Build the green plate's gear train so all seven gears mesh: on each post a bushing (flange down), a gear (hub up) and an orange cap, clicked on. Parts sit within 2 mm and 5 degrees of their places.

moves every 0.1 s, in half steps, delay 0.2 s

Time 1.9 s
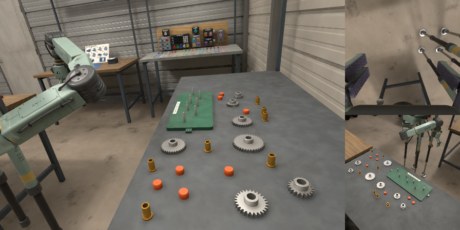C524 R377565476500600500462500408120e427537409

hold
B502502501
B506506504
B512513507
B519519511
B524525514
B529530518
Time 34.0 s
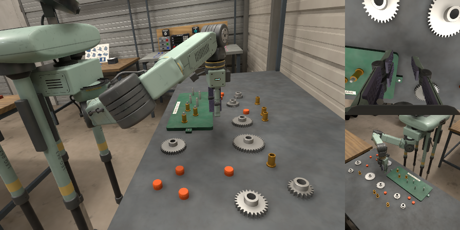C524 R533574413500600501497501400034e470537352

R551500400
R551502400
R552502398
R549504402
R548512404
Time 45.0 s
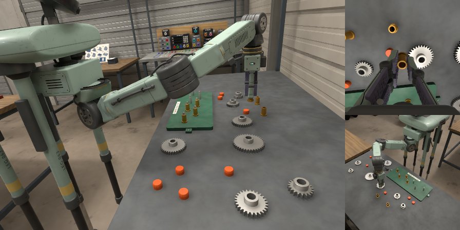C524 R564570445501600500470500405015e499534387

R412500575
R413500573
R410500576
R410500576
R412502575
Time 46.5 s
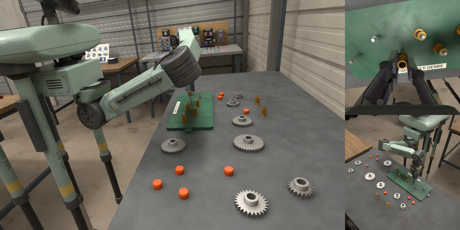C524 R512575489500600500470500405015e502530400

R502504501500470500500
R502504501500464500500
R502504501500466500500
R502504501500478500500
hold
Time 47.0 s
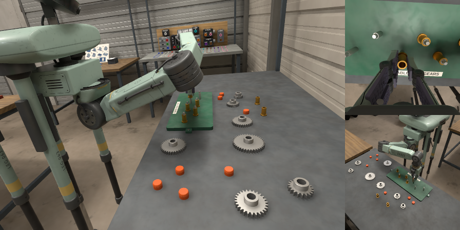C524 R512577489500600500494500400015e504534401

R502500501
hold
R502502501
R502512501
R500524500
R500530500
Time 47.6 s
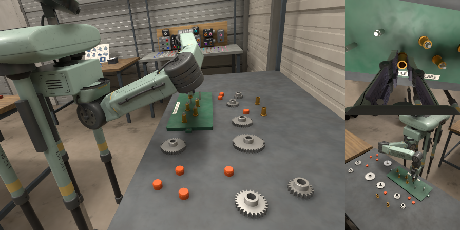C524 R512578489500600500497500400015e504535401

R500530500
R500522500
R500512500
R500506500
hold
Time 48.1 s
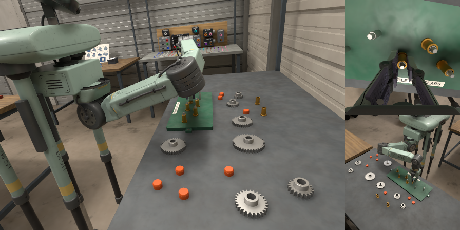C524 R512585489500600500497500400015e505538400

hold
R500502500500500500510
hold
hold
hold
hold
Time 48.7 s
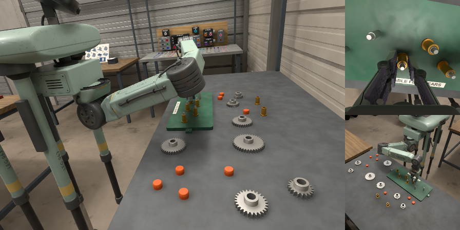C524 R512585489500600500497500400026e505538400

hold
R500490500500500500509
R500472500
R515456492
R538450476
R564462458
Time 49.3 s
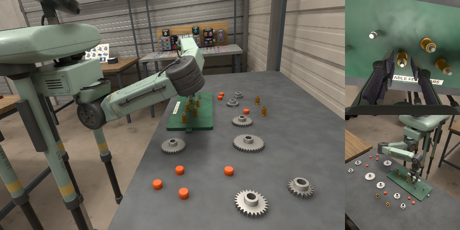C524 R513580488500600500497500400034e504536400

R584482447
R596494440
R597500436
R594502440
R597502438
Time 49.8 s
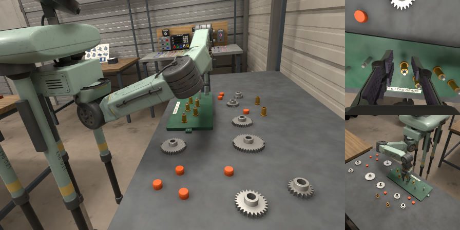C524 R535574474500600500497500400034e503537393

R597500438
R597500438
R594500441
R596502440
R594506441
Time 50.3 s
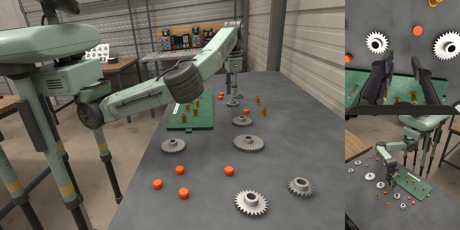C524 R561574457499600500497500400034e503540393

R594514441
R578520454
R551526469
R527520485
R511510497
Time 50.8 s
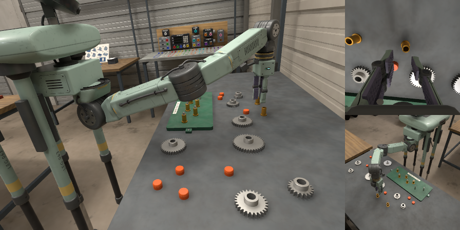C524 R582578443499600500497500400034e507542400

hold
hold
hold
R498514499
R498528499
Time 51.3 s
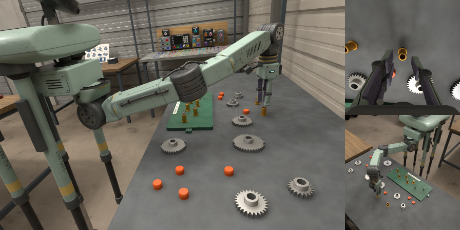C524 R583580442500600500497500400034e507543401

R500536500
R500536500500500500474
R500526500
R500514500
hold
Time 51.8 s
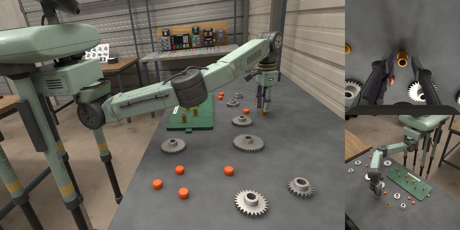C524 R583588442500600500497500400029e507547398

hold
hold
R500484500
R498464499
R492436506
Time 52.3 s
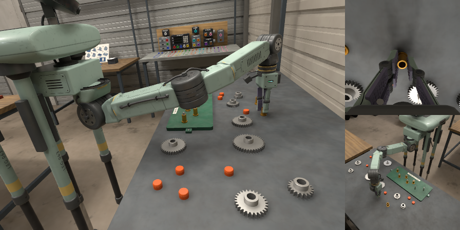C524 R583587442500600500497500400016e507546398

R485422515
R465432534
R448458552
R434480564
R428494571
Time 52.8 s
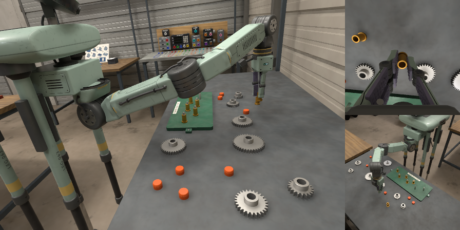C524 R576571449501600500497500400016e505538400

R425500572
R425500572
R425500574
R425500574
R425500572
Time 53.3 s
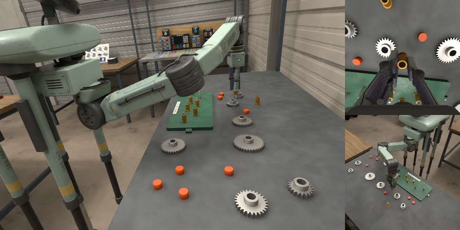C524 R556570469501600499497499400016e505537400

R425500572
R425500572
R428500571
R430502570
R436504563
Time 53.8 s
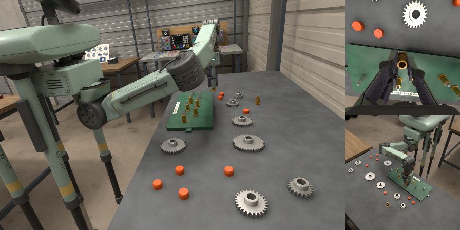C524 R536570489501600499497499400016e506535408

R452510545
R470514527
R488516513
R496518505
R500518500
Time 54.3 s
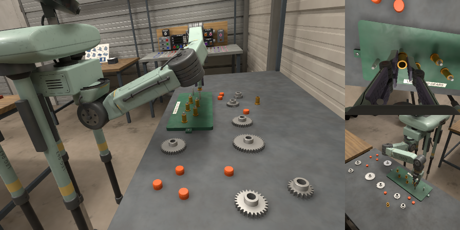C524 R525573500500600500497500400016e507534414

R501516498500502500500
R501510498500516500500
R502504501500530500500
R502502501502536501500
R502504501502534501500
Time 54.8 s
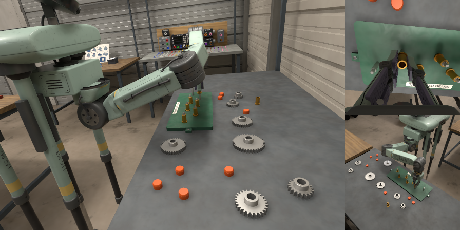C524 R525577500500600500485500401016e507535413

R502504499500520500500
hold
hold
R500512500
R500524500
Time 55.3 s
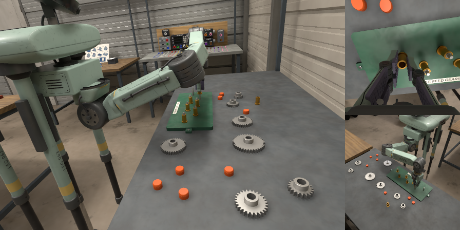C524 R525577500499600500470500405016e507535413

R500530500
R500530500
R500524500
R500514500
hold
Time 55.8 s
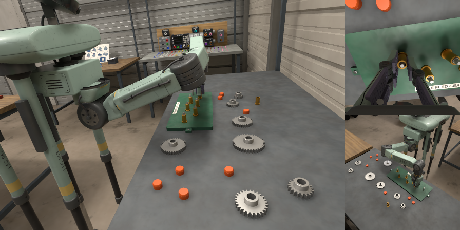C524 R525584500500600500470500405016e508538412

hold
R500502500500502500510
hold
R500502500500500500500
hold
hold
